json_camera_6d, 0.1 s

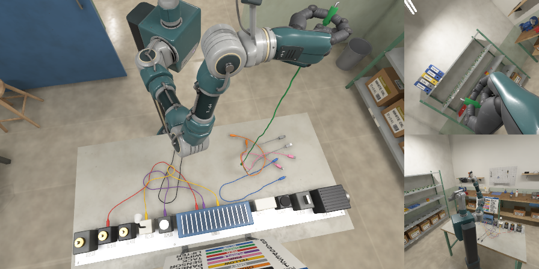R 244 -225 401, 66 -69 30, 75 61 -25, 1, tips 18 34 106, 19 56 108, 6 45 63, -10 44 55, -22 42 51. Base. Camera 1142, 1 -39 -92
{"arm": {"position": [0.244, -0.225, 0.401], "rotation": [0.011, -0.393, -0.919, 0.752, 0.609, -0.252], "gripper": 0.001, "thumb": [0.018, 0.034, 0.106], "index": [0.019, 0.056, 0.108], "middle": [0.006, 0.045, 0.063], "ring": [-0.010, 0.044, 0.055], "little": [-0.022, 0.042, 0.051]}, "base": [0.000, 0.000, 0.000]}

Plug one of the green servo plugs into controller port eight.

{"arm": {"position": [0.240, -0.233, 0.371], "rotation": [-0.002, -0.381, -0.925, 0.754, 0.607, -0.252], "gripper": 0.000, "thumb": [0.019, 0.044, 0.101], "index": [0.021, 0.047, 0.103], "middle": [0.006, 0.045, 0.063], "ring": [-0.010, 0.044, 0.055], "little": [-0.022, 0.042, 0.051]}, "base": [0.000, 0.000, 0.000]}
